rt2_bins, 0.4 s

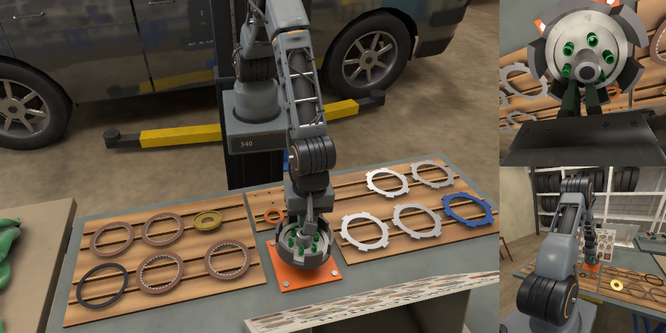R 521 52 89, 0 0 -100, -4 -100 0, 12. Base. Camera 1009 -102 673, -77 5 -64, 11 99 -5

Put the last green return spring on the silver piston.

0 128 128 128 128 128 128 183 128 128 128
